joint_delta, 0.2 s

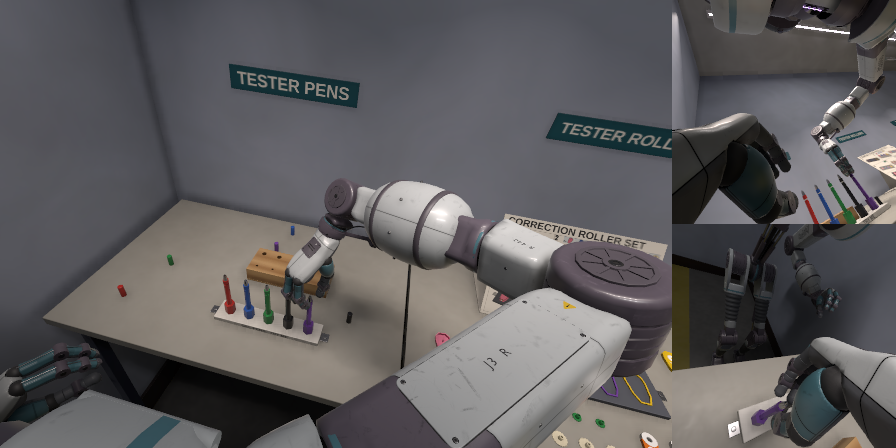R joints 121 51 -109 108 123 -72 -88, 575 -179 993, 8 -7 -99, -70 70 -11, 22, tips 21 37 153, 33 79 155, 9 80 154. L joints -36 9 16 137 147 -50 -123, 293 177 966, 78 -57 -26, -21 15 -96, 30, tips 22 -33 154, 30 -83 155, 6 -84 154. Torso joints 486. Base. Camera 74 -304 1598, 79 13 -60, 23 -97 8

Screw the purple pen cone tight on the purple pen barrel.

R489442506472485371290499t500499500i500501500m500500500 L499500500498500498499501t500500500i500500500m500500500 T501 B500500500
